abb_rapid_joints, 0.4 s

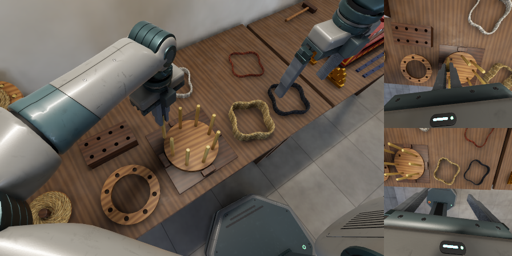R joints 107 25 -79 120 -67 98 -81, 439 -58 302, 0 0 -100, 0 -100 0, 128. L joints 111 50 -111 112 100 -82 79, 559 282 174, 0 1 -100, 34 -94 -1, 11. Torso joints 668. Base. Camera 267 362 701, 39 -24 -89, -45 -89 5
T_ROB_R: MoveAbsJ [106.7,24.9,-78.5,120.4,-67.5,97.8,-81.4], vmax, fine, tool0;
T_ROB_R: g_MoveTo 128.0;
T_ROB_L: MoveAbsJ [111.1,49.9,-110.5,112.0,100.4,-81.6,78.7], vmax, fine, tool0;
T_ROB_L: g_MoveTo 10.7;
Set_torso [667.9];
Set_base [0.0,0.0,0.0];

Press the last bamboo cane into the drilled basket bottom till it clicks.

T_ROB_R: MoveAbsJ [106.6,24.9,-78.6,120.5,-67.5,97.8,-81.4], vmax, fine, tool0;
T_ROB_L: MoveAbsJ [110.7,48.5,-110.3,113.4,100.5,-80.7,81.4], vmax, fine, tool0;
T_ROB_L: g_MoveTo 0.0;
